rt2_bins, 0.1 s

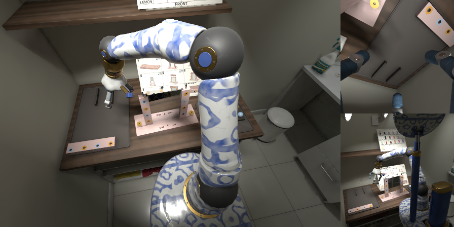R 486 307 256, 13 26 -96, -14 96 24, 93, tips 0 -55 147, 47 27 147, -47 28 146. Base. Head -10 55. Camera 11 139 755, 56 -10 -82, -17 -99 0

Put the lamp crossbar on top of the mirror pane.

0 124 134 118 126 134 105 88 128 128 128 128 128 128 128 128 128 128 128 128 128 128
